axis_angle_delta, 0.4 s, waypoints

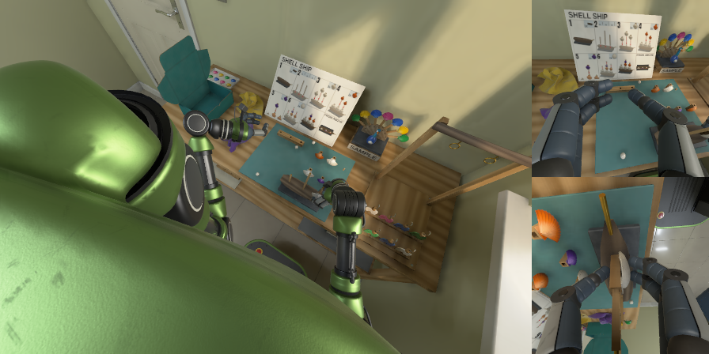R 431 5 874, 2 32 -95, -100 -1 -2, 25, tips 0 -22 145, 12 19 147, -12 19 147. L 481 316 1065, 88 -15 -46, -17 -99 0, 21, tips 0 20 145, 12 -19 147, -12 -18 147. Base. Camera 84 35 1605, 37 24 -90, 55 -84 0

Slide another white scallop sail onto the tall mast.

right position: 0.0 0.0 0.0; gripper: 3.4; thumb: 0.0 -0.4 0.0; index: 0.0 0.6 0.0; middle: 0.0 0.6 0.0
left position: 0.0 0.0 0.0; thumb: 0.0 0.0 0.0; index: 0.0 0.0 0.0; middle: 0.0 0.0 0.0
base: 0.0 0.0 0.0
